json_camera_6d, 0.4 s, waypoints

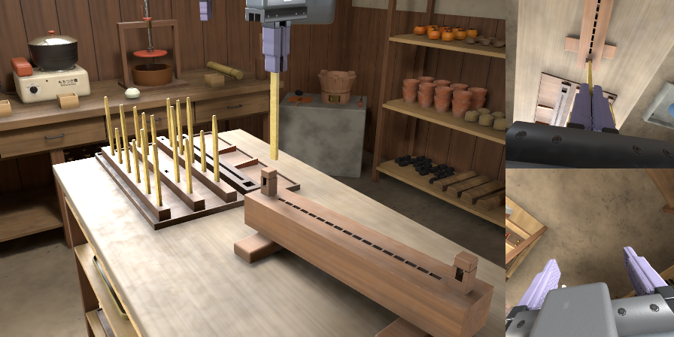R -192 -631 1976, 1 92 39, 9 -39 92, 94. L 40 -179 817, 1 92 39, -77 26 -58, 6. Base. Camera 1376, -1 -92 -39
{"right": {"position": [-0.192, -0.631, 1.976], "rotation": [-0.996, -0.027, 0.085, 0.089, -0.386, 0.918], "gripper": 0.094}, "left": {"position": [0.040, -0.179, 0.817], "rotation": [0.635, 0.298, -0.712, -0.772, 0.256, -0.582], "gripper": 0.006}, "base": [0.000, 0.000, 0.000]}

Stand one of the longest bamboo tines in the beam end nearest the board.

{"right": {"position": [-0.192, -0.631, 1.976], "rotation": [-0.996, -0.026, 0.086, 0.089, -0.387, 0.918], "gripper": 0.094}, "left": {"position": [0.058, -0.162, 0.801], "rotation": [0.645, 0.292, -0.707, -0.764, 0.254, -0.593], "gripper": 0.000}, "base": [0.000, 0.000, 0.000]}
